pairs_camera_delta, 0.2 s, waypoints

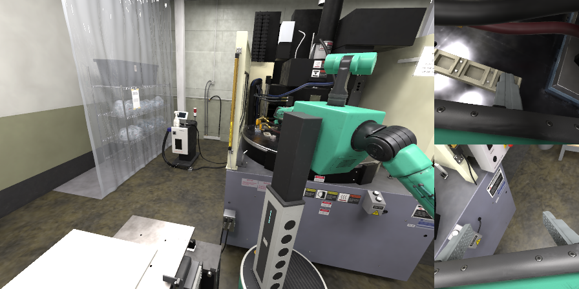R 1121 181 851, 61 55 57, 39 41 -82, 110. L 657 -200 2037, -13 36 92, 99 1 14, 0. Base. Camera 1544, 5 -94 -35

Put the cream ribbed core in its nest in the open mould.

R: rotation rx=+0.0 ry=-0.2 rz=+0.0 | L: position x=+0 y=+1 z=-4 rotation rx=-0.5 ry=+1.4 rz=+0.6 grip=+1 | base forward=+0 left=+0 turn_left=+0.0
